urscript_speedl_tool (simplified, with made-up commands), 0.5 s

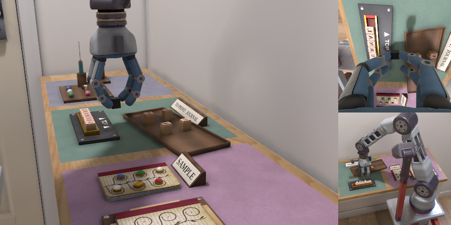R -115 218 792, 0 100 -1, 92 0 40, 16, tips 18 -15 146, 18 17 145, -18 21 147, -18 -21 147. Camera 288, 0 30 95, 100 1 0

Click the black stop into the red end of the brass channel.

speedl(in_tool([0.126, -0.099, 0.029, -0.01, -0.01, 0.13]), a=5)
rq_move(253)
set_thumb([0.000, 0.000, 0.000])
set_index([0.000, 0.000, 0.000])
set_middle([0.000, 0.000, 0.000])
set_ring([0.000, 0.000, 0.000])
